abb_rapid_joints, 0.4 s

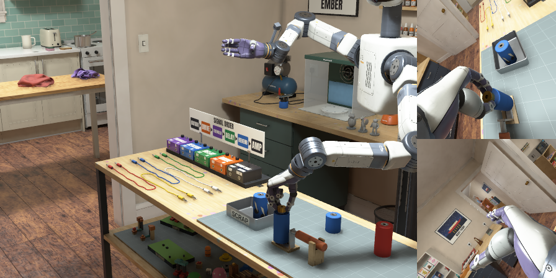R joints 122 55 -126 124 -19 -45 -151, 599 -117 568, 50 87 7, 85 -50 14, 96, tips 15 -12 123, 21 106 124, 4 106 125, -13 107 122, -28 104 102. L joints 18 52 -7 80 79 -71 -49, 536 448 139, -1 1 -100, -74 67 1, 20, tips 15 -30 124, 23 -63 125, 6 -66 125, -10 -41 57, -22 -41 52. Torso joints 809. Base. Camera 884 2024 827, -7 -96 -28, -100 8 -1
T_ROB_R: MoveAbsJ [122.4,55.0,-125.6,123.7,-19.2,-45.2,-150.8], vmax, fine, tool0;
T_ROB_R: g_MoveTo 96.0;
T_ROB_R: Set_thumb [14.9,-12.0,123.1];
T_ROB_R: Set_index [21.1,105.6,124.2];
T_ROB_R: Set_middle [3.9,106.3,125.3];
T_ROB_R: Set_ring [-12.6,106.7,121.6];
T_ROB_R: Set_little [-28.1,104.4,102.2];
T_ROB_L: MoveAbsJ [17.6,52.1,-7.1,79.8,78.7,-70.8,-49.3], vmax, fine, tool0;
T_ROB_L: g_MoveTo 19.8;
T_ROB_L: Set_thumb [15.4,-29.7,123.9];
T_ROB_L: Set_index [23.3,-63.3,124.6];
T_ROB_L: Set_middle [6.5,-65.6,124.8];
T_ROB_L: Set_ring [-9.6,-40.7,57.3];
T_ROB_L: Set_little [-21.6,-41.4,52.1];
Set_torso [809.1];
Set_base [0.0,0.0,0.0];

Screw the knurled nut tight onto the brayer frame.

T_ROB_R: MoveAbsJ [122.3,55.0,-125.6,123.6,-19.3,-45.0,-150.7], vmax, fine, tool0;
T_ROB_L: MoveAbsJ [44.9,44.8,-24.3,49.1,83.3,-101.7,-106.1], vmax, fine, tool0;
T_ROB_L: g_MoveTo 5.1;
T_ROB_L: Set_thumb [14.3,-40.7,120.9];
T_ROB_L: Set_index [23.0,-59.1,123.8];
T_ROB_L: Set_middle [6.5,-59.7,122.8];
T_ROB_L: Set_ring [-10.2,-42.3,55.6];
T_ROB_L: Set_little [-21.4,-41.8,50.5];
